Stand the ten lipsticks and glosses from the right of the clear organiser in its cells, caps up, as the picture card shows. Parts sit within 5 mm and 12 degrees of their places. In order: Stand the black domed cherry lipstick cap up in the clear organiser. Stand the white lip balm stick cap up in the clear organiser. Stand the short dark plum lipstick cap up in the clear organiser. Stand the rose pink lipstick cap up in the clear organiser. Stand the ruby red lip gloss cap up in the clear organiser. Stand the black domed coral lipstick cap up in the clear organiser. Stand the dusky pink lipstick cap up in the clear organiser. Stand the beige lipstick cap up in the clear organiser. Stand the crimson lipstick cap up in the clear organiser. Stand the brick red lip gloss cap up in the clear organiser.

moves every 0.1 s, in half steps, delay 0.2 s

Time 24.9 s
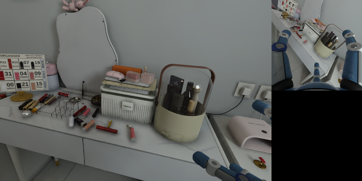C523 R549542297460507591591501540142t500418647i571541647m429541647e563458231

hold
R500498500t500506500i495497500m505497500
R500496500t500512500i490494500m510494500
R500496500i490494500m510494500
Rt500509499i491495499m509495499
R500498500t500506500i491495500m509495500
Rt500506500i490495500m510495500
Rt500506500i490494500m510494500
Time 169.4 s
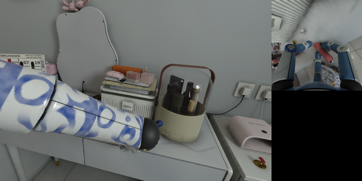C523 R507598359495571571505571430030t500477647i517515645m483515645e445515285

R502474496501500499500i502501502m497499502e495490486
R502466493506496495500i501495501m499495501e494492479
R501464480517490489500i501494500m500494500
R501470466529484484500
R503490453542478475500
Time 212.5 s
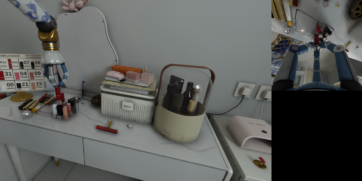C523 R415562403506599492595491471017t500485647i515509647m485508646e393461338

R500500500503498500500
R499502499504494502500
R497506497506494503500
R497512497
R500518497501498501500
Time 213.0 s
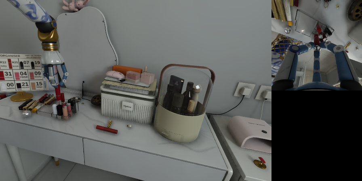C523 R414563403506600495596493474017t500485647i515509647m485508646e394461337

R500520500
R500516500
R499508499
hold
hold
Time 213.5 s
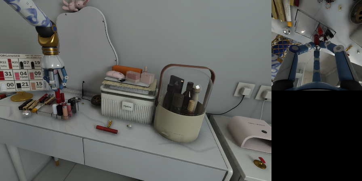C523 R414567402505600496597494475017t500485647i515509647m485508646e395462338

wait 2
R503500500
R503504500
R501508499
R500512500
R500520500
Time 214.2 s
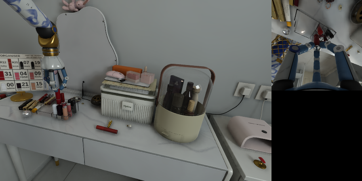C523 R414568402505600496597494475017t500485647i515509647m485508646e395462338

R500528500
R500534500
R499536499
R499534499e517516509
R500528500
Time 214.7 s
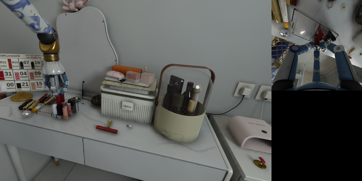C523 R414577402505600496596494474017t500485647i515509647m485508646e398465341

R500522500
R497514500
R500508500
Rt500506497m505497498
hold
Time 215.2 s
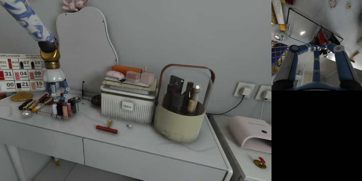C523 R414582402505600496597494474017t500485647i515509647m485508646e400468343

hold
hold
R500500500t500505498i494497497m505497498
Rt500502499i497499499m502499499
Rt500499500i501500500m499500500
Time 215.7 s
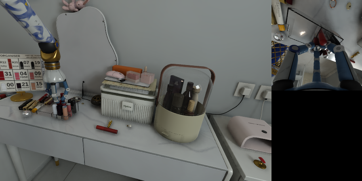C523 R414582402505600496596494474017t500485646i514509647m485509647e400468343

Ri501500500m499501500
Rt500498500i502501500m499501500
Rt500498500i502501500m498501500
hold
Rt500498500i501500500m499500500
hold
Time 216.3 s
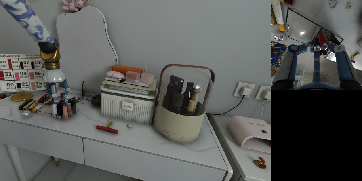C523 R414582402505600496596494474022t500482647i517510647m483510647e400468343

R500496500
R500490500
R500474500
R501458499
R499442499
